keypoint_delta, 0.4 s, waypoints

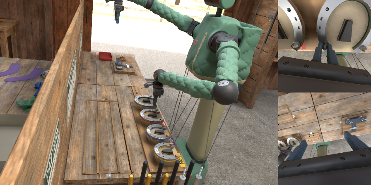R -135 294 1808, 0 100 0, -20 0 98, 110. L 218 732 1346, 0 100 0, 0 0 100, 15. Base. Camera 1664, 7 44 89, 99 -15 0

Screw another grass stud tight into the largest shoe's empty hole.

R499500500501500500501501500 L500500500501500514500500488 B500500499
